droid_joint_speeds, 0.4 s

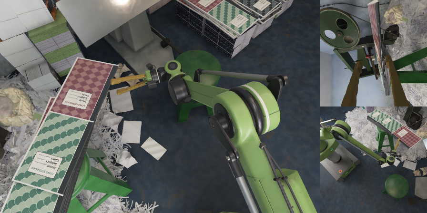R joints -26 71 139 85 81 0, 747 630 625, -30 95 -7, 1 -7 -100, 74. Torso joints 10. Camera 232 352 1482, 45 9 -89, 8 -100 -6

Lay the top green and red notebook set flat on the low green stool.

[-0.16, 0.23, 0.00, 0.15, -0.16, -0.02, 0.57, 0.000]
